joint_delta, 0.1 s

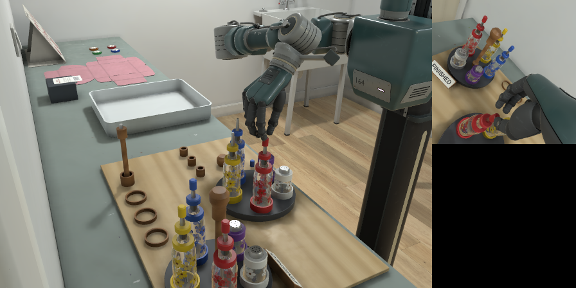R joints 87 19 -74 113 57 -96 73, 486 90 240, 0 0 -100, 97 25 0, 12, tips 15 33 125, 24 61 126, 6 60 126, -10 40 65, -21 39 59. Torso joints 624. Base. Camera 930 747 621, -39 -79 -47, -90 44 0

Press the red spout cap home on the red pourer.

R500502501502501499500491t500506500i500494500m500494500r500500500l500500500
